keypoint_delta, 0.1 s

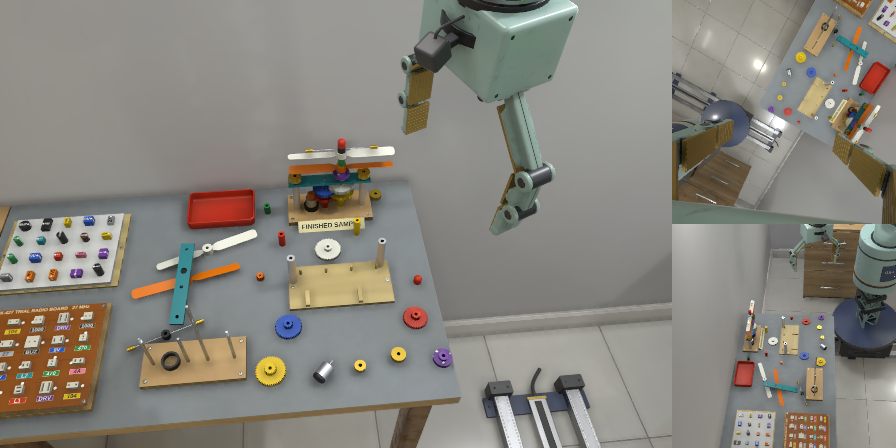R 149 477 467, 1 100 1, -46 0 89, 176. Base. Camera 879, 0 78 63, 100 -1 0

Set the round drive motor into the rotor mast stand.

R502500502500499493496500501 B507515550
